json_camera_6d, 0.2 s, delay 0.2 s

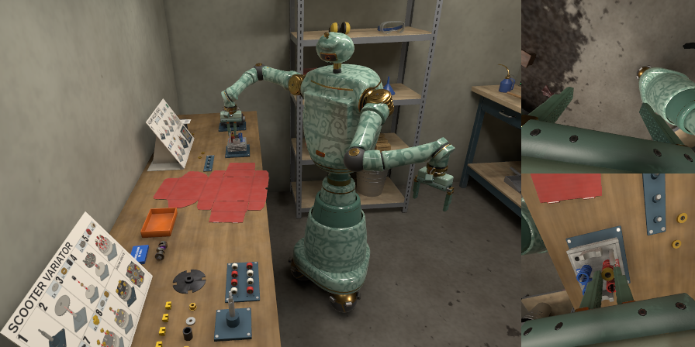R -155 -220 2001, 3 90 44, -100 5 -3, 20. L 638 104 1377, 4 89 46, -61 -34 72, 110. Base. Camera 832, -4 -89 -46
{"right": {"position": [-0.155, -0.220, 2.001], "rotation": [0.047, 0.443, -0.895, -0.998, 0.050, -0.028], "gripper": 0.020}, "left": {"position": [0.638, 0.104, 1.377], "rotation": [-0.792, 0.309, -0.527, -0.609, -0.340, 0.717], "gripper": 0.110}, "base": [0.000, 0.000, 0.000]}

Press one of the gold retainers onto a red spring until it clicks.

{"right": {"position": [-0.154, -0.206, 2.008], "rotation": [0.047, 0.444, -0.895, -0.998, 0.048, -0.029], "gripper": 0.000}, "left": {"position": [0.638, 0.104, 1.377], "rotation": [-0.792, 0.309, -0.526, -0.609, -0.340, 0.717], "gripper": 0.110}, "base": [0.000, 0.000, 0.000]}
